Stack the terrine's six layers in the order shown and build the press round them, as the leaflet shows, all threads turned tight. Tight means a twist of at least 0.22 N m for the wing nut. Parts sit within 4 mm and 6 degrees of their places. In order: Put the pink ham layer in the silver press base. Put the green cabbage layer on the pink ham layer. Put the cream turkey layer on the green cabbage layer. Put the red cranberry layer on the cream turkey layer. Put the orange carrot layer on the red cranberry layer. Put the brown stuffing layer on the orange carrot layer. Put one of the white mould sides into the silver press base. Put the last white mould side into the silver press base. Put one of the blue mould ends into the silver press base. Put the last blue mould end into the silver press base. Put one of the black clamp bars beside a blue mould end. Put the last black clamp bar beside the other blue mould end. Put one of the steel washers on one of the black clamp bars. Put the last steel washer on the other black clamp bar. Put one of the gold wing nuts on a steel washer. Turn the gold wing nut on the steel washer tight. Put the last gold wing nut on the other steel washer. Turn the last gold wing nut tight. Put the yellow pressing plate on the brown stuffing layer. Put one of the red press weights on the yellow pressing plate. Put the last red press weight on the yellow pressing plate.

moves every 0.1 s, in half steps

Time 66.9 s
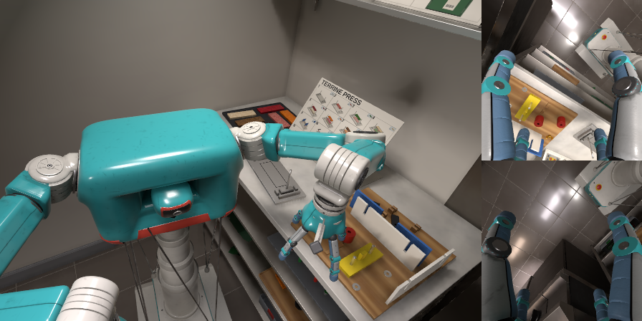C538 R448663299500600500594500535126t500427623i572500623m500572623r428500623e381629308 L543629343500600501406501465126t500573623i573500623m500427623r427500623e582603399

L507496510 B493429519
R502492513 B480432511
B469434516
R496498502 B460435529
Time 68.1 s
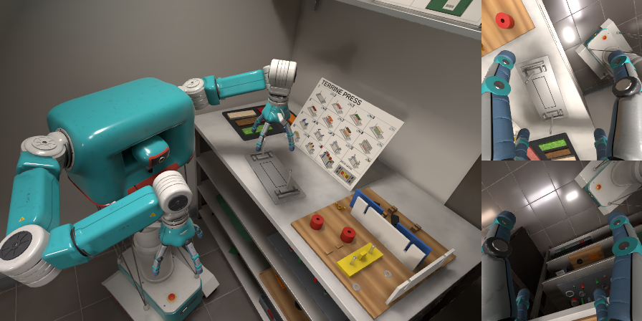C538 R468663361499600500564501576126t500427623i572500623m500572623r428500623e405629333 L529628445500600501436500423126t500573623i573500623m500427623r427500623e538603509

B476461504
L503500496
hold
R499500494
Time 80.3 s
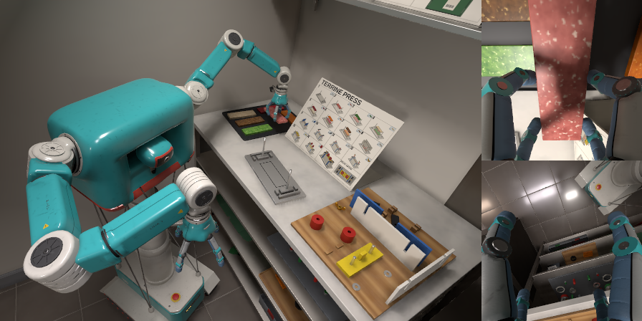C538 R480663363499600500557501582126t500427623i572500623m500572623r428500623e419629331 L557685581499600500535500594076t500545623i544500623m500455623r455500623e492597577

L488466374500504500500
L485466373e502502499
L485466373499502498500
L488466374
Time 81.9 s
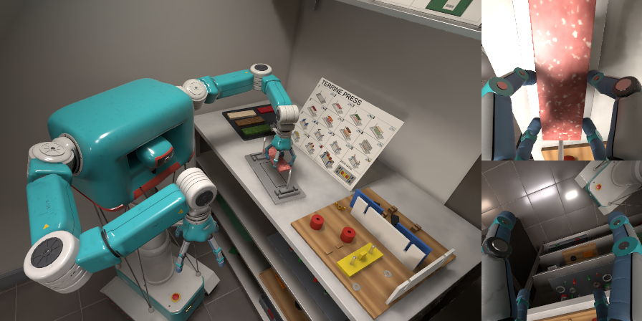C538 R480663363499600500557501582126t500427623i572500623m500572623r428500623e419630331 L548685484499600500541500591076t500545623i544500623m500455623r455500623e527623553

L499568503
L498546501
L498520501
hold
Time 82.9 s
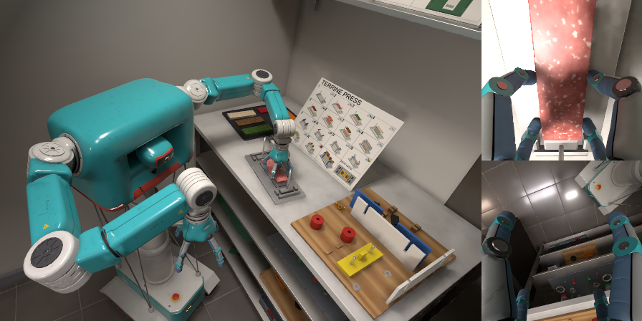C538 R480663362499600500557501582126t500427623i572500623m500572623r428500623e419630331 L547698484500600500541500591076t500545623i544500623m500455623r455500623e527629552

L498520501
L500514500
hold
Lt500498500i497500500m500503500r503500500
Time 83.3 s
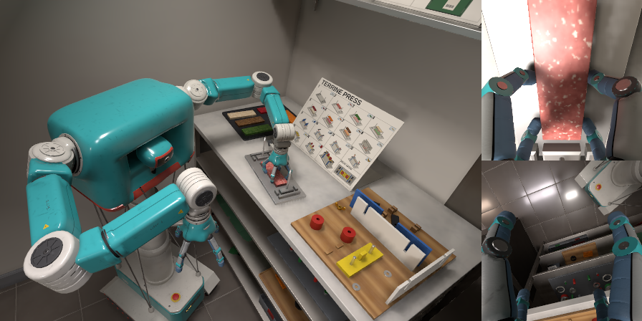C538 R480663362499600500557501582126t500427623i572500623m500572623r428500623e419630331 L547702484499600500541500591076t500545623i544500623m500455623r455500623e528631552

Lt500501500i500500501m500501500r499500500
Lt500502500i502500500m500498500r498500500
Lt500503500i503500500m500497500r497500500
Lt500504500i504500500m500496500r496500500
Lt500505500i505500500m500495500r495500500
Lt500503500
Lr498500500
hold
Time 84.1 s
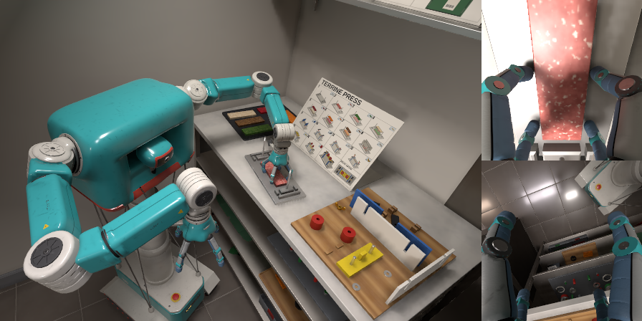C538 R480663362499600500557501582126t500427623i572500623m500572623r428500623e419630331 L547702484499600500541500591088t500551623i551500623m500449623r449500623e528631552

hold
L498486501
L498466501
L508456521500506500500
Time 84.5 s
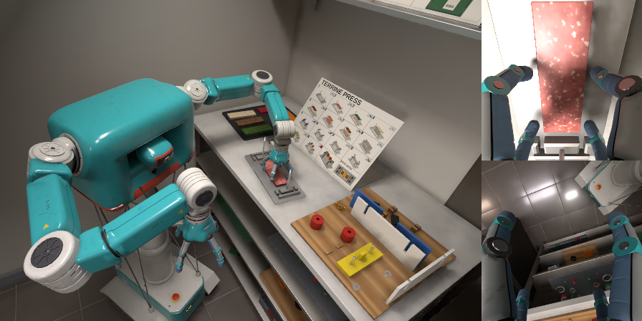C538 R480663362499600500557501582126t500427623i572500623m500572623r428500623e419630331 L547698484499600500542500591089t500551623i551500623m500449623r449500623e528630552

L526464556500520500500
L544478586500534500500
L553488603500544500500
L547494615500548500500
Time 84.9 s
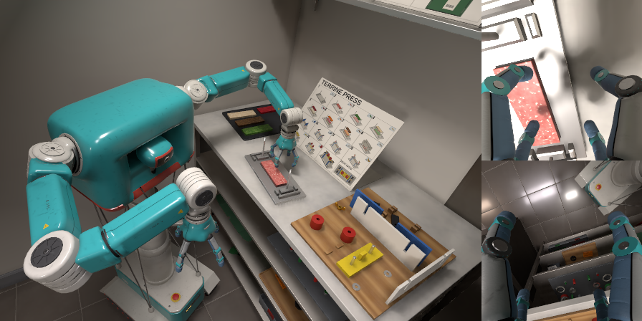C538 R480663362499600500557501582126t500427623i572500623m500572623r428500623e419630331 L557694503499600500564501577089t500551623i551500623m500449623r449500623e521622561

L533496622500548500500
L512496624500550500500
L490496622499554498500
L472496617499560498500
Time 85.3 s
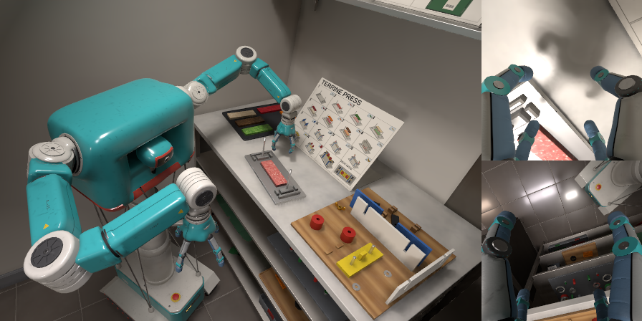C538 R480663363499600500557501582126t500427623i572500623m500572623r428500623e419630331 L558694530499600499588501548089t500551623i551500623m500449623r449500623e509612571

L458498616502562499500
L448498614502562499500
L440496611500560500500e435438513
L435496611501558502500
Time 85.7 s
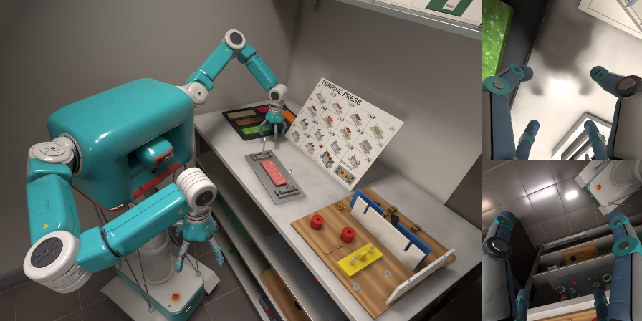C538 R480663362499600500557501582126t500427623i572500623m500572623r428500623e419629331 L546693554499600500600501505089t500551623i551500623m500449623r449500623e495597576

L435498610501558502500
L439500601500554500500
L449500584500548500500
L463508564500534500500
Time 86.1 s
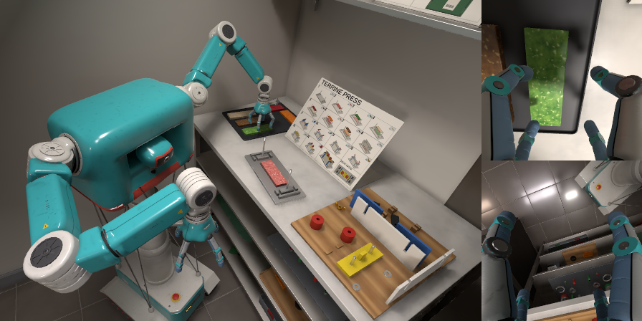C538 R480663363499600500557501582126t500427623i572500623m500572623r428500623e419629331 L534694574500600500595500469089t500551623i551500623m500449623r449500623e484589576

L477518539500518500500
L488518517
L496510506
hold
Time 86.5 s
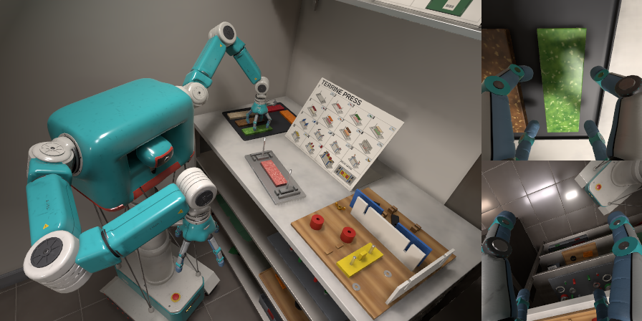C538 R480663363499600500557501582126t500427623i572500623m500572623r428500623e419629331 L532697578500600500594500465089t500551623i551500623m500449623r449500623e484589577

hold
hold
L499512498500498500500
L499526498
L500530500
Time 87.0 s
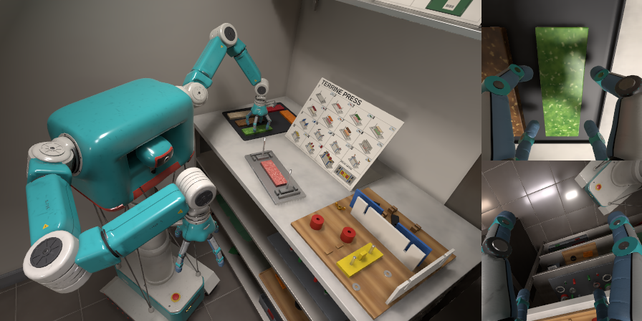C538 R480663362499600500557501582126t500427623i572500623m500572623r428500623e419629331 L532699578500600500594500466089t500551623i551500623m500449623r449500623e486591577

L500526500t500496500i496500500m500504500r504500500
L498514501i495500500m500506500r506500500
L498504501i497500500m500503500r503500500
Lt500498500i496500500m500504500r504500500
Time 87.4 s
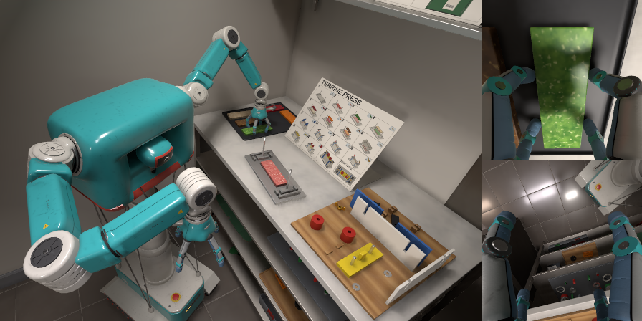C538 R480663362499600500557501582126t500427623i572500623m500572623r428500623e419629331 L532704578500600500594500466081t500548623i547500623m500453623r452500623e488593577

Lt500496500i493500500m500506500r507500500
hold
L500494500t500495499i493500499m500507499r508500499
L500480500
L501466497502498499500
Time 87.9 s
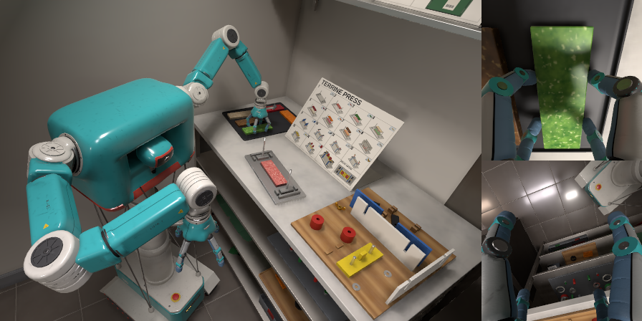C538 R480663363499600500557501582126t500427623i572500623m500572623r428500623e419629331 L532702578500600500594500466076t500545623i544500623m500456623r455500623e487592577

L511462481502494499500t500496500m500506500r507500500
L522466460500486500500
L539470435498468501500
L551472416500452500500e526516498
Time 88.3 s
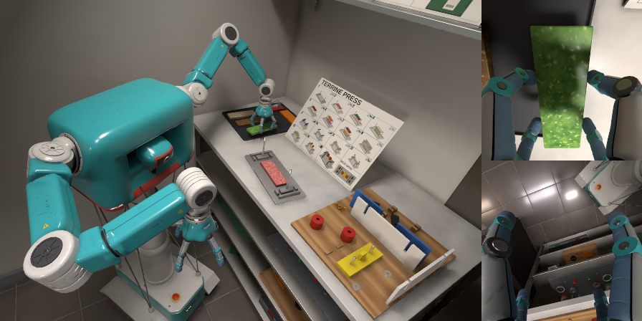C538 R480663363499600500557501582126t500427623i572500623m500572623r428500623e419629331 L539695567499600500598501483076t500545623i544500623m500456623r455500623e487590576

L558472403500444500500e536528500
L561472395500442500500
L558472394500442500500
L555472391499440498500
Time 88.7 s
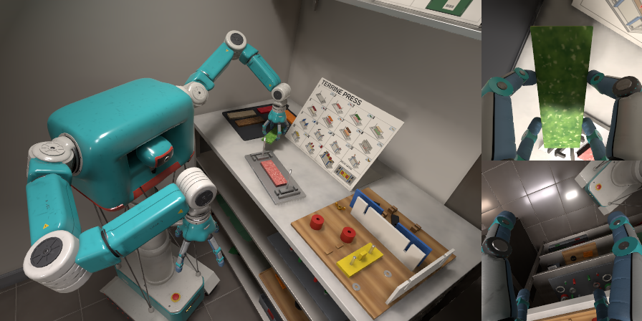C538 R480663363499600500557501582126t500427623i572500623m500572623r428500623e419629331 L552690545499600501597501524075t500545623i544500623m500456623r455500623e497598575

L545472390497436499500
L534472391497436499500
L519472387500442500500
L501470383500448500500
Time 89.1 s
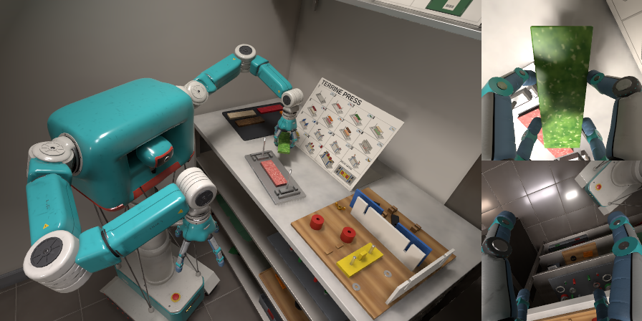C538 R480663363499600500557501582126t500427623i572500623m500572623r428500623e419629331 L559684520499600500577501563075t500545623i544500623m500456623r455500623e509610571

L476472382500450500500
L456476388499452498500
L444486394497450499500e543528456
L443502406498450501500e540526455
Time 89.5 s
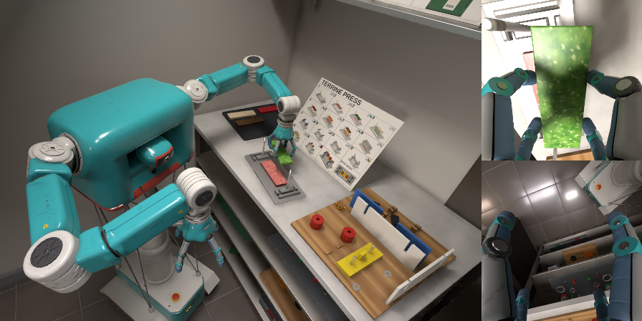C538 R480663363499600500557501582126t500427623i572500623m500572623r428500623e419629331 L549681496499600500550500587075t500545623i544500623m500456623r455500623e519618563

L460534435498468501500
L478560466
L489558488
L496540497500500500500
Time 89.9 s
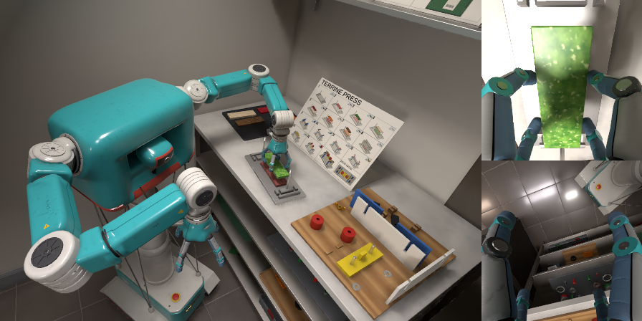C538 R480663363499600500557501582126t500427623i572500623m500572623r428500623e419630331 L545692489499600500542501591075t500545623i544500623m500456623r455500623e524625557

L498518501
L498504501
hold
hold
hold
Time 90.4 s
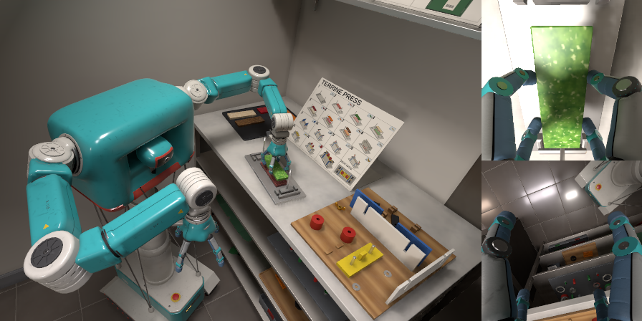C538 R480663362499600500557501582126t500427623i572500623m500572623r428500623e419630331 L545694489499600500542500591075t500545623i544500623m500456623r455500623e525626557

L501508502
L501520502501498502500
L498522501
L500516500
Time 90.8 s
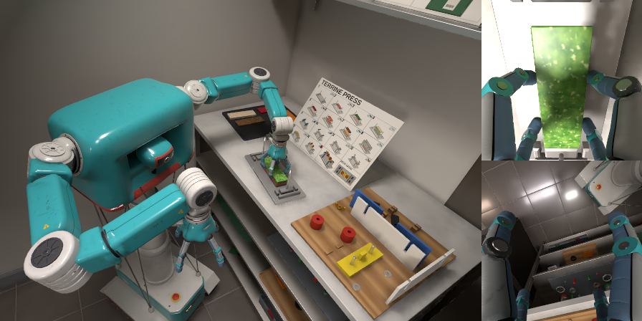C538 R480663362499600500557501582126t500427623i572500623m500572623r428500623e419630331 L545698489498600500541500591075t500545623i544500623m500456623r455500623e525628556

L497508499
L498502501t500498500i496500500m500504500r505500500
Lt500499500i499500500m500501500r502500500
Lt500501500i501500500m500499500r499500500
Lt500502500i502500500m500498500r498500500
Lt500504500i503500500m500497500r497500500
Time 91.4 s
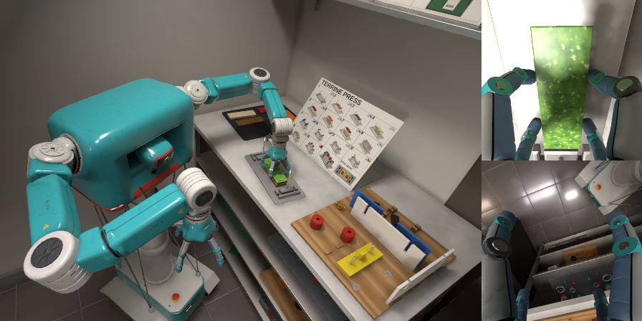C538 R480663362499600500557501582126t500427623i572500623m500572623r428500623e419630331 L545699489498600500541500591078t500546623i546500623m500455623r454500623e525629556

Lt500505500i504500500m500496500r496500500
Li505500500m500495500r495500500
Lr497500500
Li502500500
hold
L498494501
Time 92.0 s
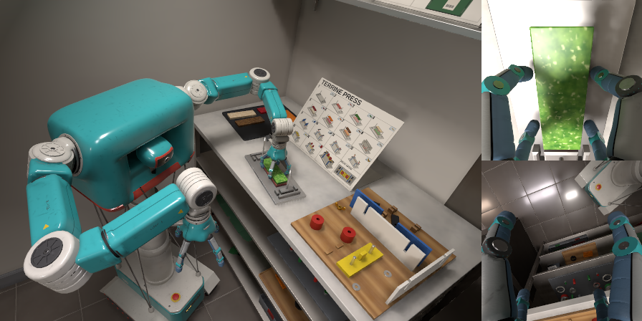C538 R480663362499600500557501582126t500427623i572500623m500572623r428500623e419630331 L545699489498600500541500591088t500551623i551500623m500449623r449500623e525629556

L498474501
L497452504
L492446524500490500500
L485452550500476500500
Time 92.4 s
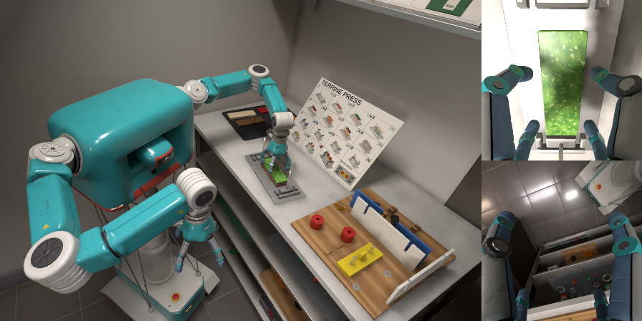C538 R480663362499600500557501582126t500427623i572500623m500572623r428500623e419630331 L545691491498600500538500592088t500551623i551500623m500449623r449500623e523624559

L480470571500456500500
L478486581502440499500
L476496590502432499500
L476500593500434500500
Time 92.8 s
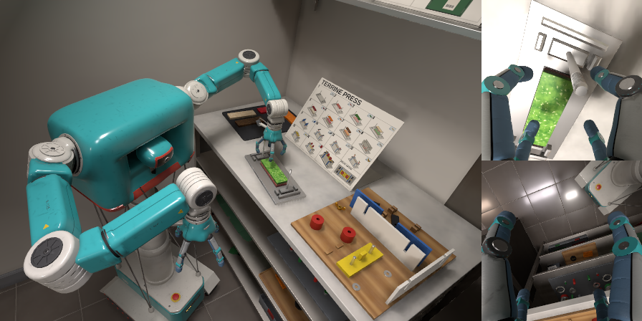C538 R480663363499600500557501582126t500427623i572500623m500572623r428500623e419630331 L541688505499600501505500600088t500551623i551500623m500449623r449500623e511612570

L481500568500454500500
L490498537500476500500
L496498518500488500500
L496498518500488500500
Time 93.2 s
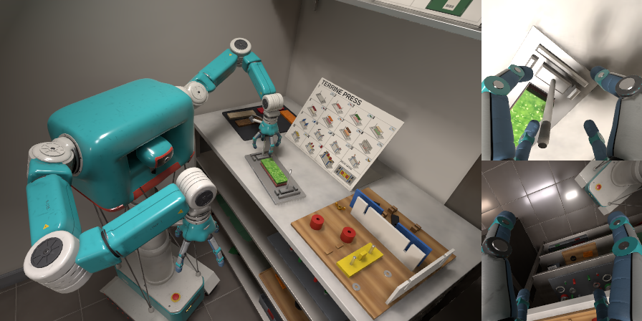C538 R480663363499600500557501582126t500427623i572500623m500572623r428500623e419630331 L538688517499600500475500597088t500551623i551500623m500449623r449500623e503604574

L495498521500488500500
L493498522500488500500
L494498519500488500500
L494498519500488500500
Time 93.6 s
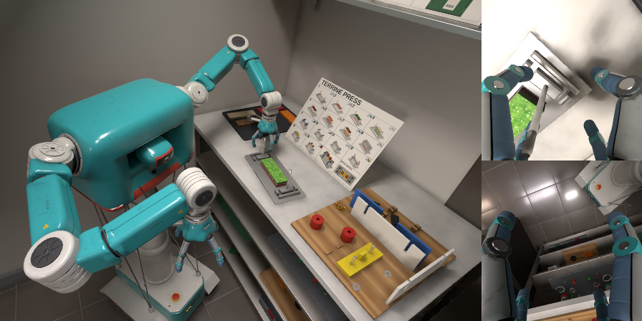C538 R480663363499600500557501582126t500427623i572500623m500572623r428500623e419630331 L537688522499600500465500594088t500551623i551500623m500449623r449500623e500601574

L495498521500486500500e488474495
L494498523500486500500e488460486
L493500522500486500500e491448473
L489500535500476500500e486426455
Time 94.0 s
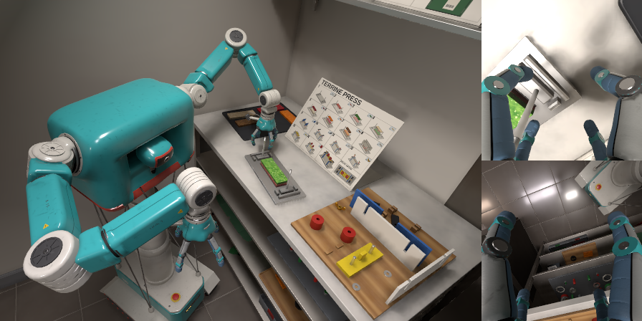C538 R480663363499600500557501582126t500427623i572500623m500572623r428500623e419629331 L536688527499600500455500589088t500551623i551500623m500449623r449500623e497593572

L483500556500464500500e481422449
L481500568500454500500e476436456
L476502584500444500500e473452469
L475502600500438500500e470464481
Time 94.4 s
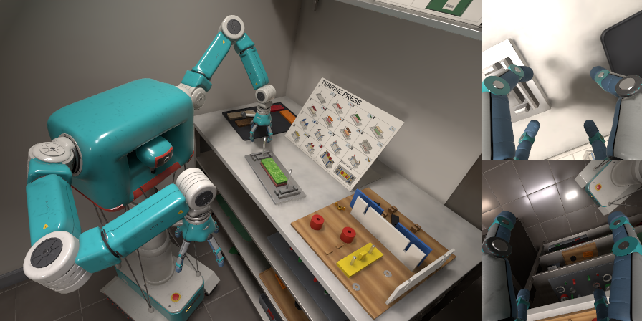C538 R480663362499600500557501582126t500427623i572500623m500572623r428500623e419630331 L532689538499600500432499573088t500551623i551500623m500449623r449500623e492578562

L471500611500450500500e467478501
L469500619500468500500e465492515
L467500625500482500500e463502525
L465502630503490501500e463510532
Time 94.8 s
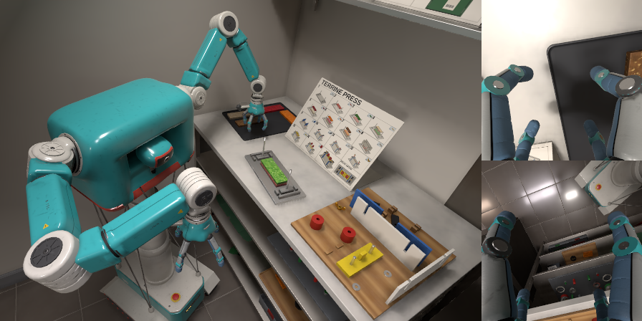C538 R480663363499600500557501582126t500427623i572500623m500572623r428500623e419629331 L526689562500600499412500548088t500551623i551500623m500449623r449500623e485576565

L465502630503494501500
L465502630500496500500
L463502631500496500500
L465504630500496500500
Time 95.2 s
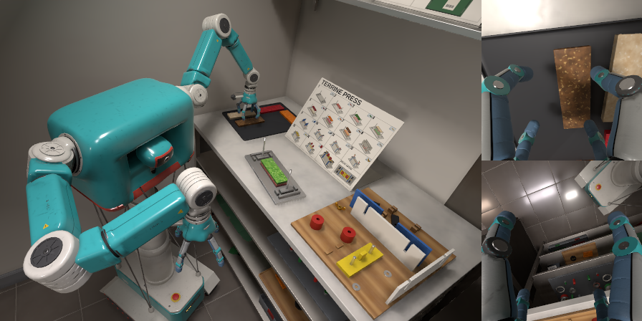C538 R480663363499600500557500582126t500427623i572500623m500572623r428500623e419629331 L518690594500600500410500543088t500551623i551500623m500449623r449500623e478580572

L467508620501496502500
L471516602501496502500
L481526564e506536524
L493532526
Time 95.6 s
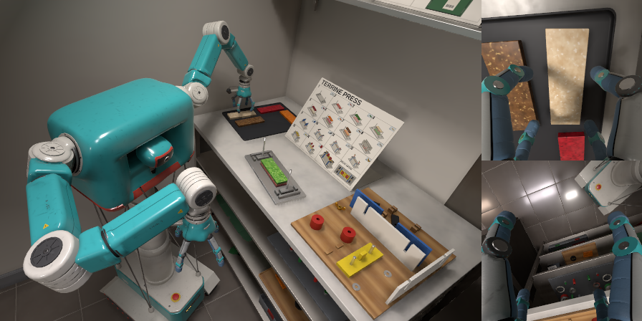C538 R480663363499600500557501582126t500427623i572500623m500572623r428500623e419629331 L512694615499600499409500540088t500551623i551500623m500449623r449500623e477588578

L499522507502500499500
hold
L498498501
hold
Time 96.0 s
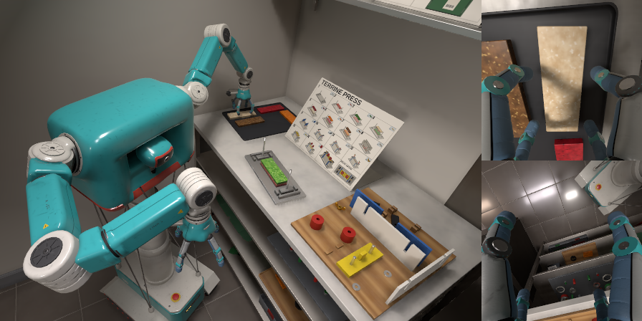C538 R480663362499600500557501582126t500427623i572500623m500572623r428500623e419629331 L512697616500600500409500541088t500551623i551500623m500449623r449500623e479590579

hold
hold
L498512501
L498526501498500501500
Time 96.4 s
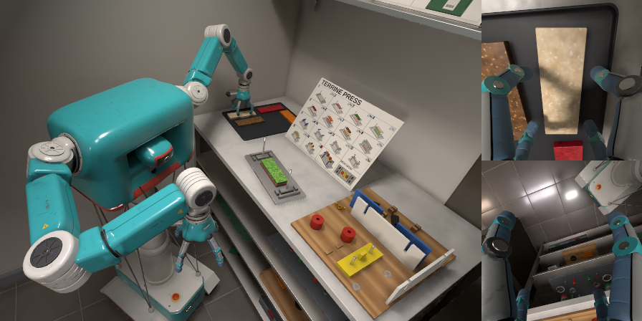C538 R480663362499600500557501582126t500427623i572500623m500572623r428500623e419629331 L512698616500600500409499540088t500551623i551500623m500449623r449500623e479591580

L500532500
L500528500t500496500i496500500m500504500r504500500
L499516498i494500500m500505500r505500500
Li497500500m500503500r503500500
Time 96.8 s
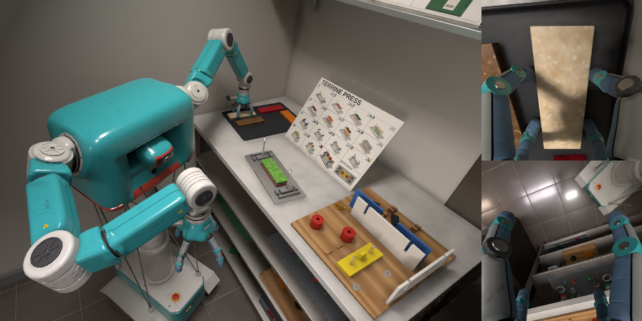C538 R480663363499600500557501582126t500427623i572500623m500572623r428500623e419629331 L512704616499600500409499541082t500548623i547500623m500452623r452500623e482594581

L498498501t500498500i496500500m500504500r504500500
Lt500496500i493500500m500507500r507500500
Lt500496500
L498494501t500495499i493500499m500507499r507500499
L498480501r507500499
L498460501
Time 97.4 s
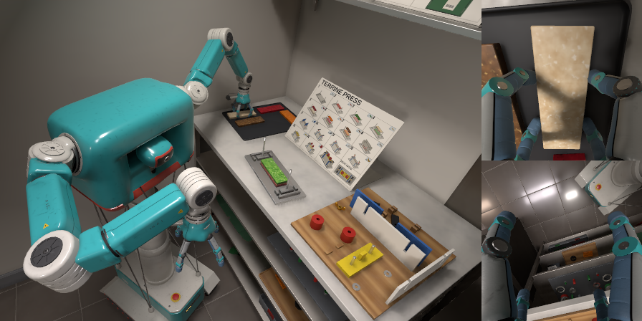C538 R480663363499600500557501582126t500427623i572500623m500572623r428500623e419629331 L512704616499600499409499541077t500546623i544500623m500455623r455500623e482593580

L500438500t500496500i494500500
L501422493500502500500
L510416461501514502500e460448475
L517422424500526500500
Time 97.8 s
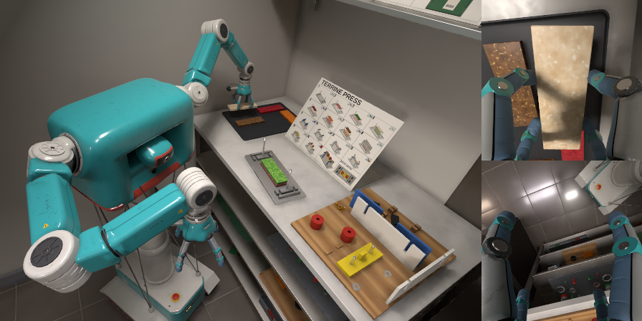C538 R480663363499600500557501582126t500427623i572500623m500572623r428500623e419629331 L512690614499600500409499542077t500545623i544500623m500456623r455500623e475584576

L525442395500536500500
L529462380500544500500
L532476374500548500500e494470471
L532478374498546501500e495482482
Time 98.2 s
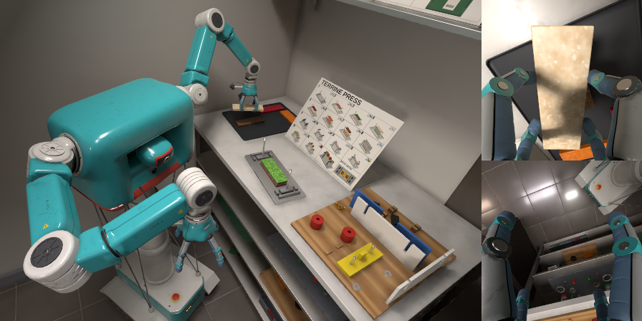C538 R480663363499600500557501582126t500427623i572500623m500572623r428500623e419629331 L519679588499600500428499570076t500545623i544500623m500456623r455500623e471574569

L530476375498544501500e498492492
L530476375499544498500e506496495
L532476374499546498500e517500494
L532478374498546501500e529506496
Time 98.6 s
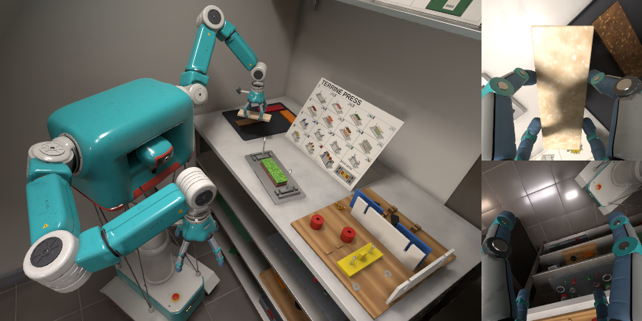C538 R480663363499600500557501582126t500427623i572500623m500572623r428500623e419629331 L526674560499600501456499590076t500545623i544500623m500456623r455500623e472573567

L532478374497544499500e541514502
L532476374499544498500e550524506
L532476374499546498500
L531476376497544499500
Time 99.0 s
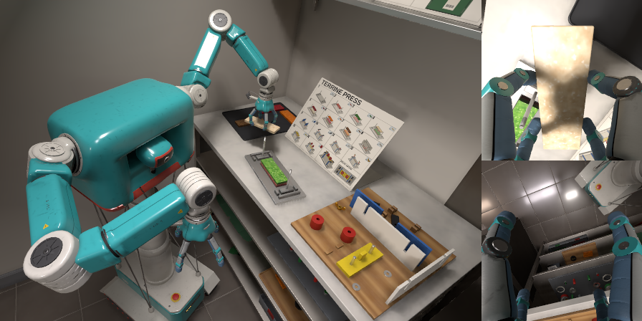C538 R480663363499600500557501582126t500427623i572500623m500572623r428500623e419630331 L534670533499600501488499599076t500545623i544500623m500456623r455500623e483578568

L527478399497536499500
L519484423498528501500
L516486434500524500500
L515486436499522498500
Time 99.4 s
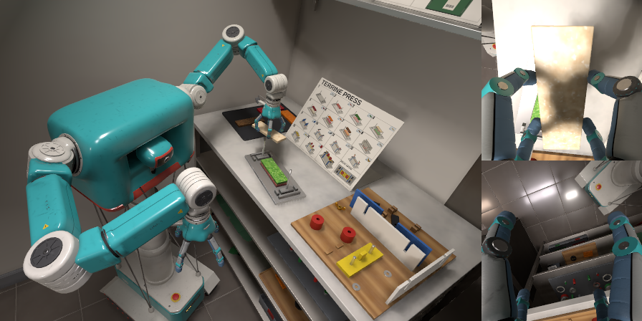C538 R480663362499600500557500582126t500427623i572500623m500572623r428500623e419630331 L538667514498600501512499599076t500545623i544500623m500456623r455500623e499594571

L517488437497522499500e587654503
L520492434497526499500e584632471
L518492426499530498500
L515518427500526500500e563572439
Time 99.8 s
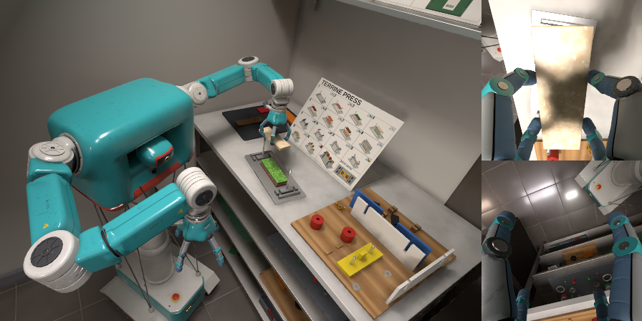C538 R480663362499600500557501582126t500427623i572500623m500572623r428500623e419629331 L543665499499600500531500595076t500545623i544500623m500456623r455500623e517622566

L516560434500520500500
L511588452500514500500
L504594478
L500580496
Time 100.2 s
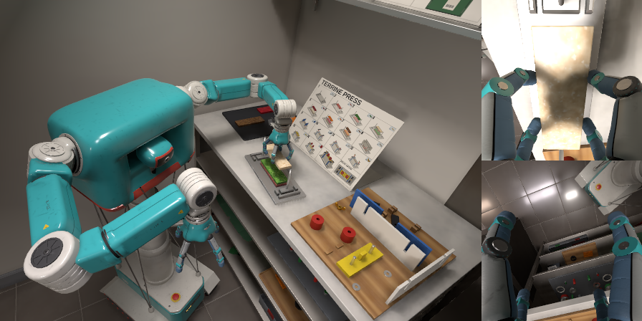C538 R480663362499600500557501582126t500427623i572500623m500572623r428500623e419629331 L546682488499600500541500591076t500545623i544500623m500456623r455500623e524635557

L496556502
L496532502
L498512501
hold
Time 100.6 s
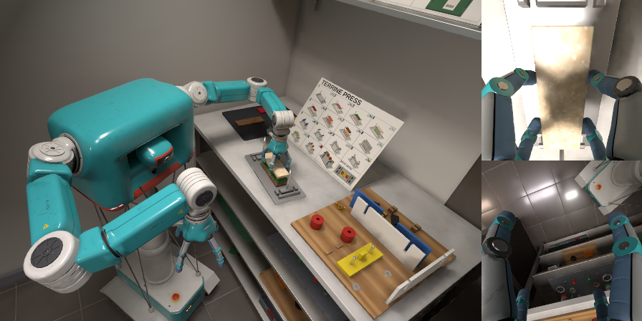C538 R480663362499600500557501582126t500427623i572500623m500572623r428500623e419629331 L545691489499600500541500591076t500545623i544500623m500456623r455500623e523639558

hold
hold
hold
L500508500
L500518500
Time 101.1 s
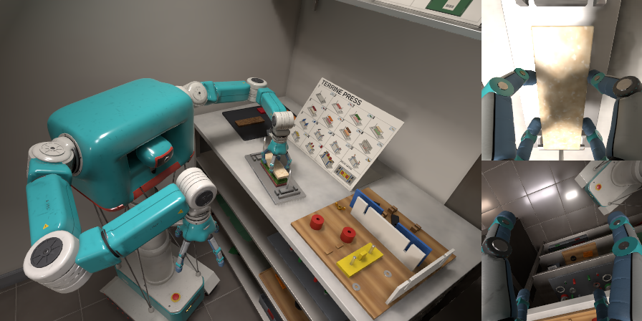C538 R480663362499600500557501582126t500427623i572500623m500572623r428500623e419629331 L546693488499600500541500591076t500545623i544500623m500456623r455500623e523640558

L498522501
L498518501
L497508499
L497500499t500497500i495500500m500504500r504500500
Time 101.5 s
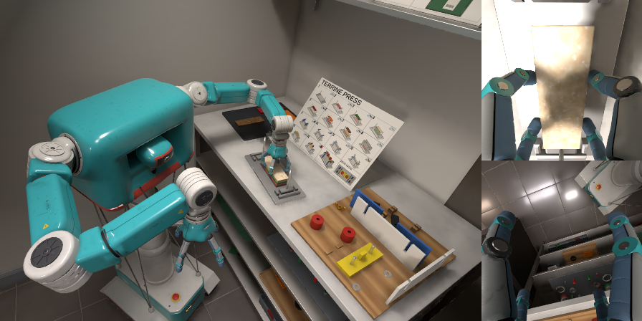C538 R480663363499600500557501582126t500427623i572500623m500572623r428500623e419629331 L545696488499600500541500591076t500545623i544500623m500456623r455500623e523642557

Lt500499500i499500500m500501500r501500500
L498498501t500501500i501500500m500499500r499500500
Lt500502500i502500500m500498500r498500500
Lt500503500i504500500m500497500r497500500
Lt500504500i505500500m500495500r496500500
Lt500505500i505500500m500495500r495500500
Lt500503500r497500500
Lt500501500
